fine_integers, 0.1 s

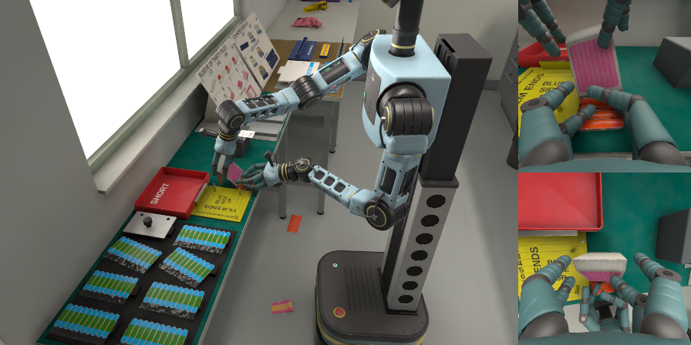R 567 4 900, 20 -24 -95, -18 -96 21, 85, tips 17 -54 131, 19 47 134, -19 16 132, -19 -53 131. L 500 -4 831, 94 -18 -30, -18 -98 1, 19, tips 19 -14 117, 19 -49 131, -19 -21 128, -19 22 135. Base. Camera 335 1083 1675, 9 -79 -60, -100 -8 -3
56695,449,90012,28851,-2292,3228,8473,1689,-5352,13102,1857,4742,13381,-1857,1600,13249,-1857,-5317,13125,50009,-430,83087,24338,-2183,17845,1893,1857,-1367,11684,1857,-4880,13092,-1857,-2085,12835,-1857,2215,13452,0,0,0

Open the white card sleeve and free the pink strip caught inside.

56809,469,89883,28858,-2280,3219,9521,1658,-5379,13055,1857,5742,13181,-1857,3600,13549,-1857,-5053,13124,50123,-100,82409,24505,-2171,17785,1854,1857,-1376,11681,1857,-4846,13095,-1857,-1585,13035,-1857,1062,13088,-12,-13,-3
